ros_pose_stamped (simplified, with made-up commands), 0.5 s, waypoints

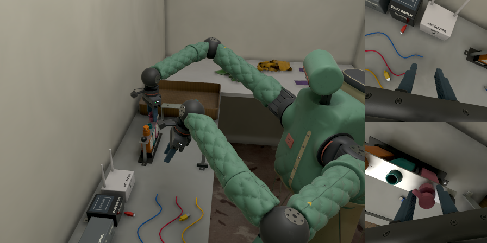R 689 -415 136, 0 0 -100, 28 -96 0, 42. L 706 12 204, 39 -16 -91, -23 -97 7, 37. Camera 916 1032 948, -22 -84 -50, -97 25 0
right_pose: {position: {x: 0.6894, y: -0.4154, z: 0.1363}, orientation: {x: 0.990, y: 0.143, z: -0.001, w: 0.001}}
right_gripper: {position: 0.0421}
left_pose: {position: {x: 0.7059, y: 0.0116, z: 0.2043}, orientation: {x: 0.971, y: -0.107, z: 0.207, w: 0.057}}
left_gripper: {position: 0.0367}

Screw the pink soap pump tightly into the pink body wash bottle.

right_pose: {position: {x: 0.6893, y: -0.4155, z: 0.1348}, orientation: {x: 0.990, y: 0.138, z: -0.001, w: 0.000}}
right_gripper: {position: 0.0271}
left_pose: {position: {x: 0.7058, y: 0.0116, z: 0.2044}, orientation: {x: 0.971, y: -0.107, z: 0.207, w: 0.058}}
